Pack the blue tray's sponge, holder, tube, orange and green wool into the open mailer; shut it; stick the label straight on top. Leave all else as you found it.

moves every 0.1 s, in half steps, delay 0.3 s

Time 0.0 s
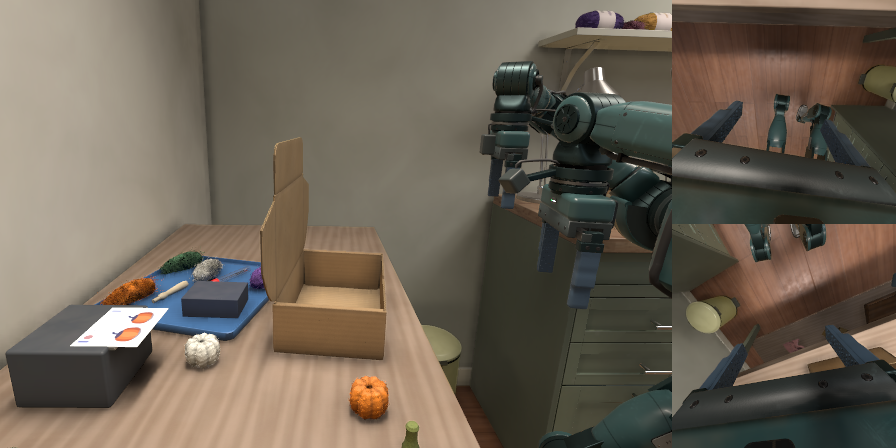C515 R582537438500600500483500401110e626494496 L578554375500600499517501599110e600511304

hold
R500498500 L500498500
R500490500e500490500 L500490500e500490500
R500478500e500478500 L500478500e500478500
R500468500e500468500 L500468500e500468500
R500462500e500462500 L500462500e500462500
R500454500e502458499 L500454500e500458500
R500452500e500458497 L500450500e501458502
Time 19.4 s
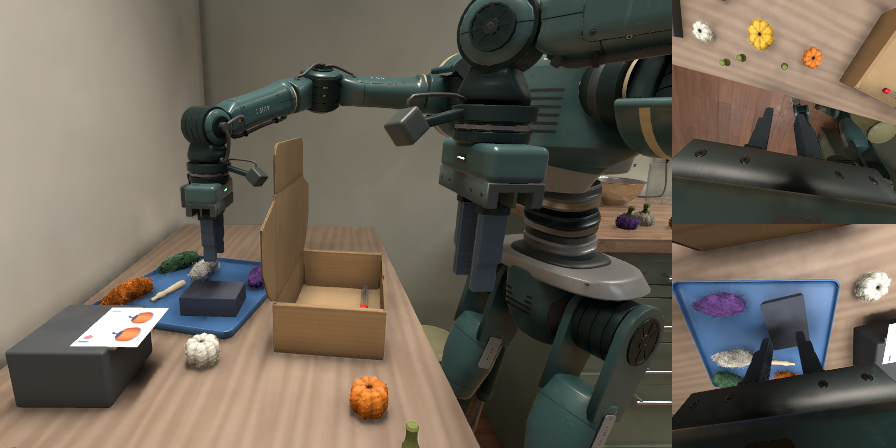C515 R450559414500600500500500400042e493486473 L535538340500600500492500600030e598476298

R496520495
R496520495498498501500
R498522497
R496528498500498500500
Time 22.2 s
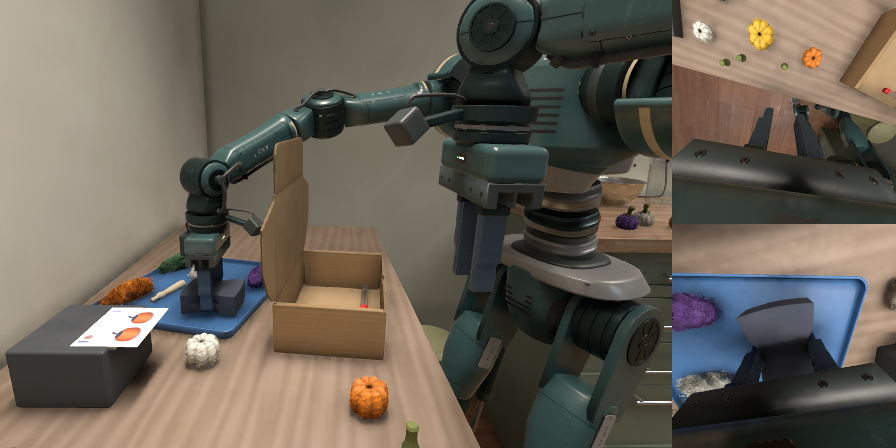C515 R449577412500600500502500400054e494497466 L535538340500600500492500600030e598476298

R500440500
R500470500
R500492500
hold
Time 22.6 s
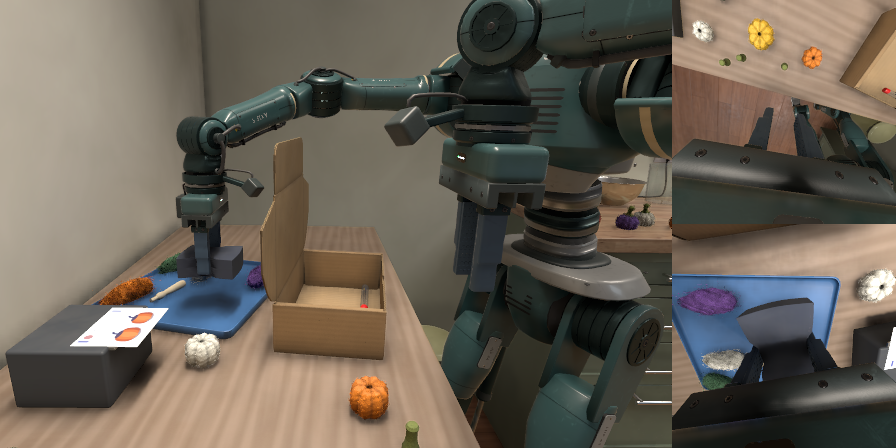C515 R449560412500600500502500400054e493487470 L535538340500600500492500600030e598476298

hold
R506496515
R512492533500500497500
R520484557499502496500
R528480579501504494500
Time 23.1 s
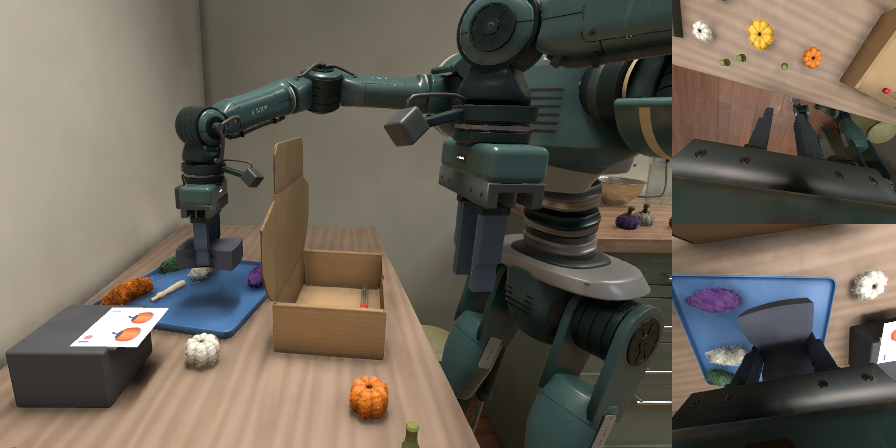C515 R449559413500600500502500400054e493486472 L535538340500600500492500600030e598476298

R533478592501504494500
R536476597500502493500
R536474600500502493500
R536474600501504492500
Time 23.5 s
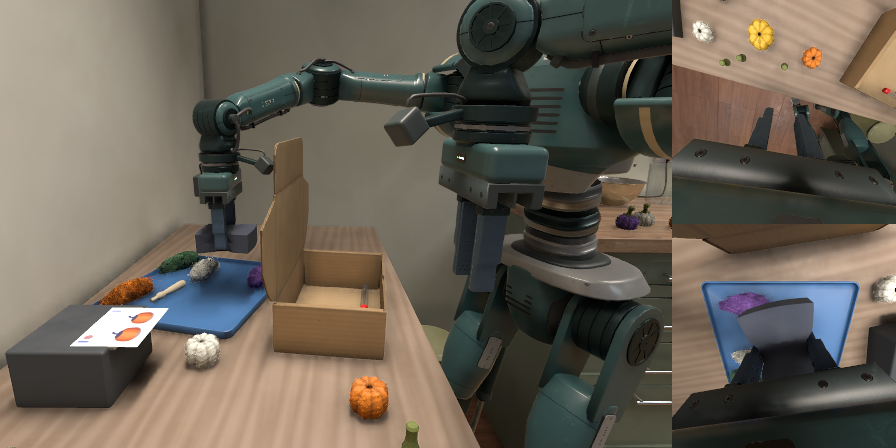C515 R455554429503600500500500400054e493481490 L535538340500600500492500600030e598476298

R536474600501504492500e536482590
R537474599500502493500
R539476595500502493500
R544478587501504492500
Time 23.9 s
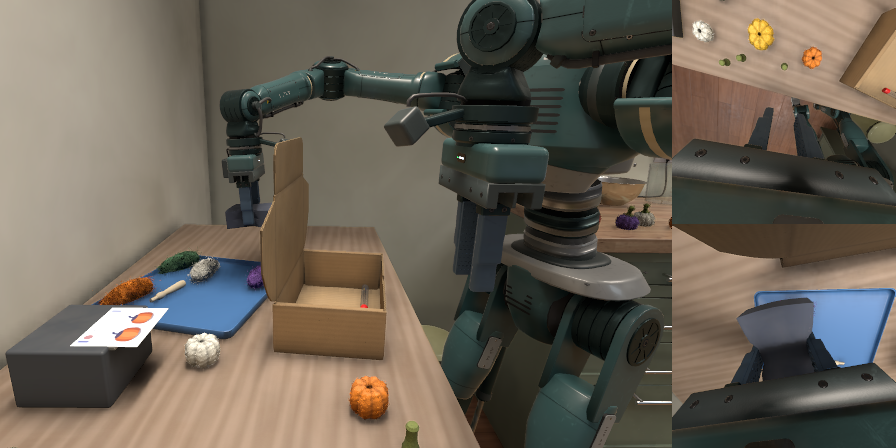C515 R463549451508600500498500400054e500477512 L535538340500600500492500600030e598477298

R559484564500504490500
R575492539500502490500
R591498513501502492500
R602502495501504492500e530502530
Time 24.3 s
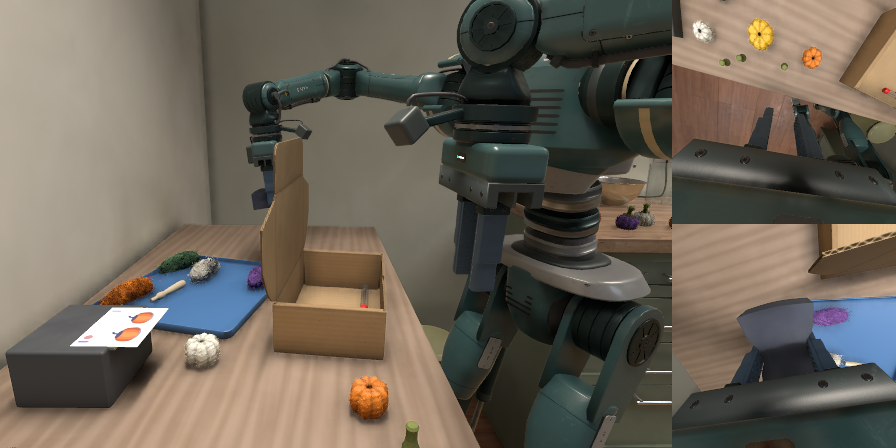C515 R473544470514599499496499400054e510477529 L535538340500600500492500600030e598477298

R607506487499504491500
R604506483499502491500
R582510470500502500500
R552516450501504509500
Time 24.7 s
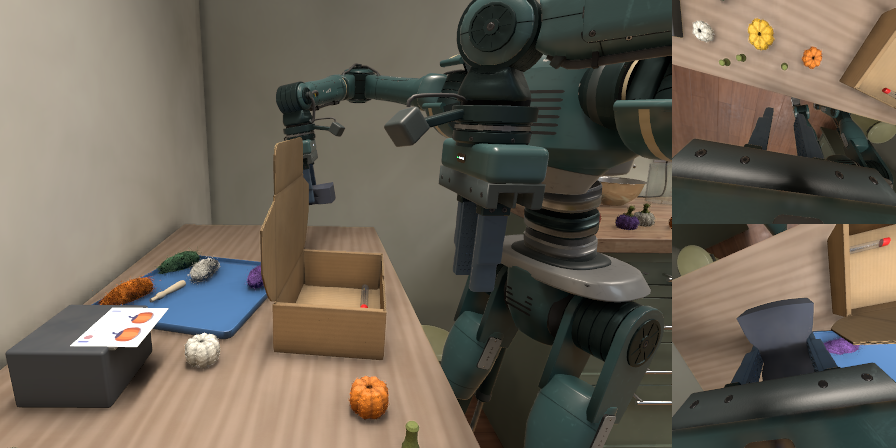C515 R495545470519598499493500400054e518479538 L535538340500600500492500600030e598477298

R519522427502502516500
R491528410502500523500
R478530402503500528500e426478398
R474528400502502530500e432482383
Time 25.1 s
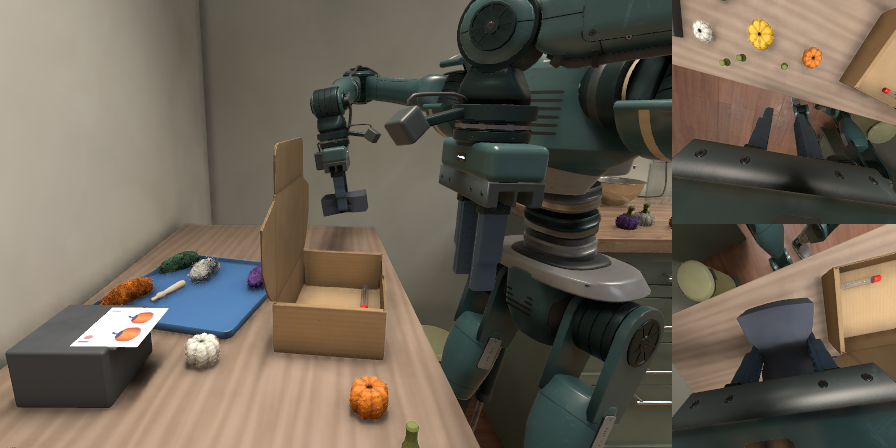C515 R508548460513599499492500400054e513478533 L535538340500600500492500600030e598477298

R475530397502500530500e442490379
R475532402501500529500e455502377
R478540419499500523500e470514398
R484552440500500517500
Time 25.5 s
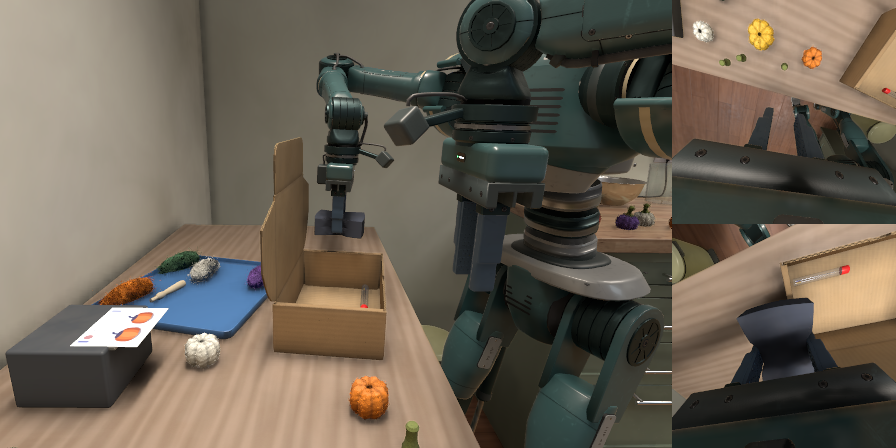C515 R503555438491600502491501400054e498475507 L535538340500600500492500600030e598477298

R489566468501500512500
R493570488
R497564500
R498550501
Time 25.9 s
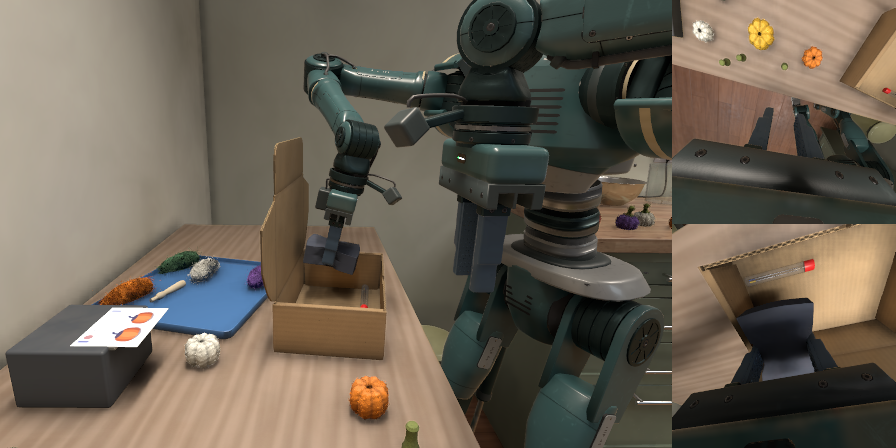C515 R500566424478598503491501400054e493481488 L535538340500600500492500600030e598476298

R500534500
R500518500
R500506500
hold
